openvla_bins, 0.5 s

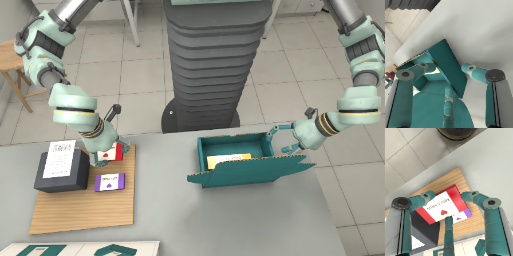R -251 71 663, -1 47 88, 58 72 -38, 60, tips 0 -39 147, 30 18 146, -35 20 146. L 270 65 668, -48 45 75, 87 14 47, 58, tips 0 37 146, 32 -19 146, -32 -19 147. Base. Camera 697, 1 -46 -89

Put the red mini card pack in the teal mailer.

179 111 108 128 128 128 82 128 128 128 128 128 128 128 128 128 128 128 128 128 128 128 100 128 128 128 128 128 128 128 128 128 128 128 128
